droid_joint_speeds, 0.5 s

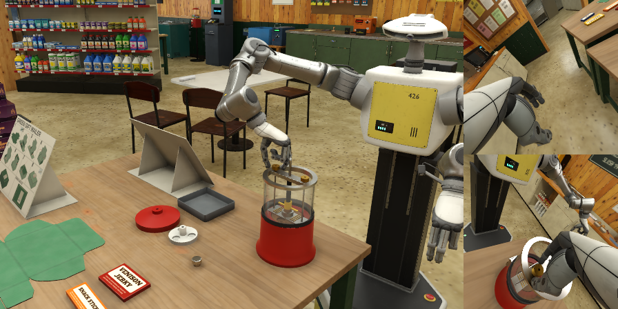R joints 101 67 -115 85 -26 68 77, 581 -224 292, 0 -2 -100, -41 91 -2, 18, tips 15 27 134, 16 75 135, 7 47 80, -11 43 71. L joints 42 63 -47 130 37 -89 77, 600 272 204, 0 0 -100, -98 -17 0, 56, tips 13 -15 134, 26 -87 135, 7 -87 135, -11 -43 72. Torso joints 681. Base. Camera 1569 411 794, -72 -59 -37, -64 77 0

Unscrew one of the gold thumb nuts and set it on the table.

[0.28, 0.27, -0.34, 0.51, -0.12, -1.02, 1.18, 0.83, 0.000, 0.000, 0.000, 0.000, 0.000, 0.000, 0.000, 0.000, 0.000, 0.000, 0.000, 0.000, 0.01, 0.00, 0.00, -0.01, 0.00, 0.00, 0.00, 0.46, 0.000, 0.000, 0.000, 0.000, 0.000, 0.000, 0.000, 0.000, 0.000, 0.000, 0.000, 0.000, -0.001, 0.000, 0.000, 0.000]
